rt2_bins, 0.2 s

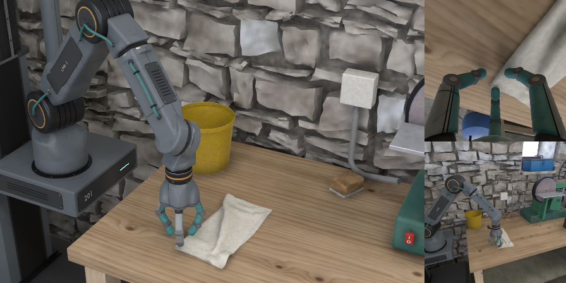R 521 -148 25, 0 0 -100, 100 -5 0, 39, tips 0 -27 147, 24 14 147, -24 14 147. Camera 1181 -1267 969, -40 78 -48, 89 46 0

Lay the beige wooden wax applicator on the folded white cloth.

0 136 131 149 128 128 128 186 128 128 128 128 128 128 128 128 128
